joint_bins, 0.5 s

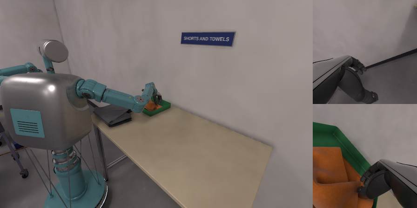R joints 37 63 -15 82 42 -67 33, 547 -585 880, 1 -5 -100, 86 -51 4, 15, tips 15 31 124, 21 61 125, 4 61 125. L joints 96 93 -77 123 78 -59 26, 464 403 1012, 9 -1 -100, -99 12 -9, 68, tips 15 -5 124, 21 -88 125, 4 -88 125. Torso joints 253. Base. Camera -651 -742 1438, 90 13 -42, 15 -99 2

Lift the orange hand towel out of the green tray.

129 127 128 128 127 127 128 81 128 125 128 128 133 128 128 132 127 128 128 128 128 128 128 128 178 128 128 128 128 128 128 128 128 128 128 128 128 128
